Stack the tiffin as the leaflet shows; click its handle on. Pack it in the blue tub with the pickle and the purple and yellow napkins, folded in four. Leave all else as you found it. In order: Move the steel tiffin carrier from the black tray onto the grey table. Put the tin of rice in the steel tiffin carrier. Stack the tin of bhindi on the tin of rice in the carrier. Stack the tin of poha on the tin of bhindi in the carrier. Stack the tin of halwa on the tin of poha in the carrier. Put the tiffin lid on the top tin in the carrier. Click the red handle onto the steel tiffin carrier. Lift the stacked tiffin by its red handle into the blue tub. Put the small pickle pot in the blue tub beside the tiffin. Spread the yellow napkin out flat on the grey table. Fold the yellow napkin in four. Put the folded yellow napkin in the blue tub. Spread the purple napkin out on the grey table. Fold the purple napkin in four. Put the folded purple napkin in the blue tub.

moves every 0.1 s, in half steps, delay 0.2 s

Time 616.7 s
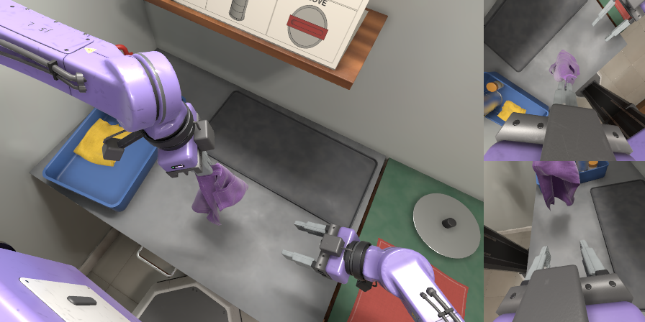C563 R534658282429560537547500588060e586591186 L489615304526597501505500400002e396558330

R473486515507500513500 L497446505498548492500
R472486513507500513500 L495448505498546492500
R476486512507500513500 L495450505498542492500
R480488511 L495460505498534492500
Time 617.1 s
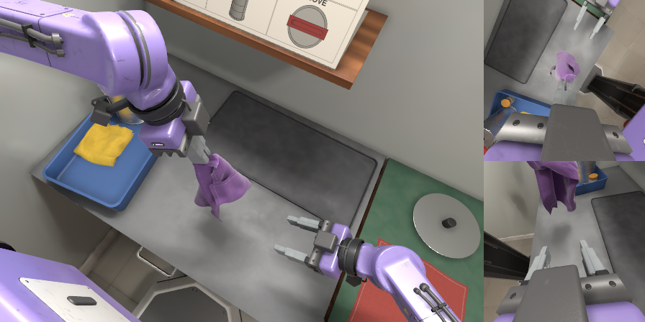C563 R529656284425553539547500588060e586593187 L489606305529595493477500403002e392560330

R485492508504500507500 L497472503499526494500
L499484502
hold
hold
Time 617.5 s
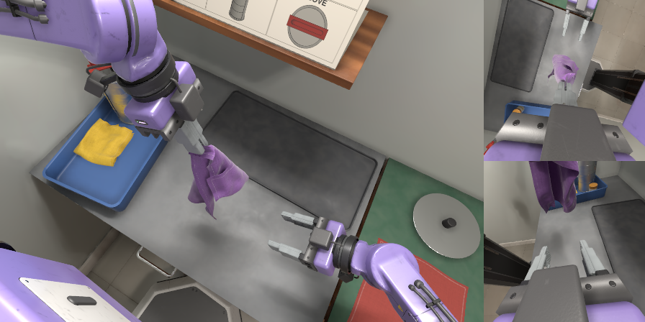C563 R526654286422548541547500588060e586594189 L488600306531594486459500409002e389561329

hold
hold
hold
hold
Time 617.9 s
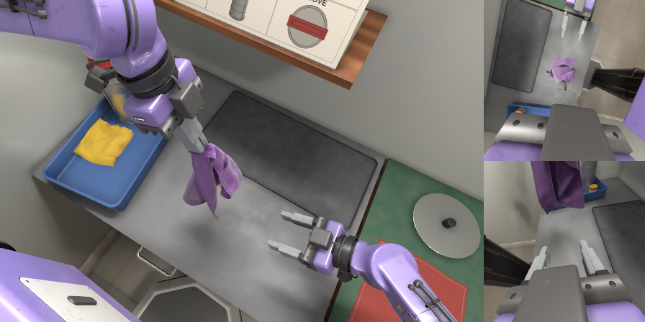C563 R526654286422547541547500588060e586594189 L488599306531594486458500409002e389561329

hold
hold
hold
hold
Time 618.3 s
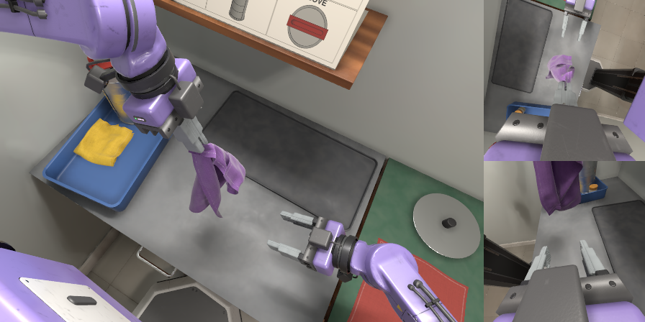C563 R526654286422547541547500589060e586594189 L488599306531594486458500409002e389561329

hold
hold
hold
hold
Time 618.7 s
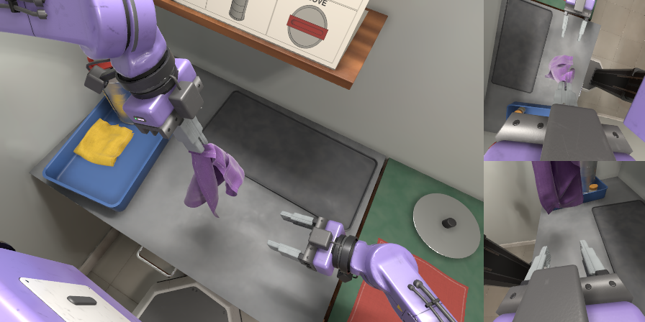C563 R526654286422547541547500589060e586594189 L488599306531594486458500409002e389561329

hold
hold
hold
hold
